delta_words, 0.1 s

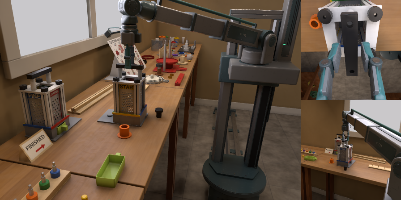R -83 246 1023, 0 100 0, 22 0 97, 34. Base. Camera 508, 1 37 93, 100 -2 0

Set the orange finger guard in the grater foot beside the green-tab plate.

R right 1 up 2 tipaway 0
